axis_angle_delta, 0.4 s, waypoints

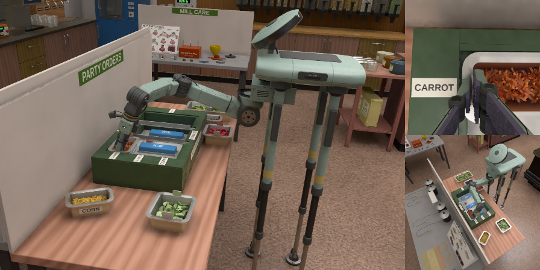R 749 388 141, 36 -3 -93, -1 -100 3, 2. Base. Camera 219 1741 829, 12 -91 -40, -99 -15 5

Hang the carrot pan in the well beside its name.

position: 0.0 0.0 -0.1; rotation: 0.23 0.96 -0.17 0.1; gripper: 1.7
base: 0.0 0.0 0.0
